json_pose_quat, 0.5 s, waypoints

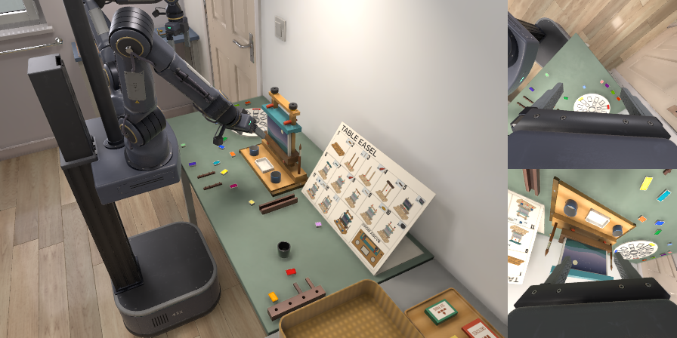R 397 -252 215, 59 26 -76, -53 84 -13, 81. L 334 335 330, 1 0 -100, 71 70 0, 110. Base. Camera -22 -1257 911, 31 73 -62, 91 -41 -4
{"right": {"position": [0.397, -0.252, 0.215], "rotation": [0.343, -0.282, 0.895, 0.037], "gripper": 0.081}, "left": {"position": [0.334, 0.335, 0.330], "rotation": [0.004, 0.387, 0.922, 0.000], "gripper": 0.110}, "base": [0.000, 0.000, 0.000]}

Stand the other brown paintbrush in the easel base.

{"right": {"position": [0.339, -0.249, 0.271], "rotation": [0.399, -0.212, 0.890, 0.066], "gripper": 0.110}, "left": {"position": [0.332, 0.335, 0.331], "rotation": [0.005, 0.388, 0.922, 0.000]}}
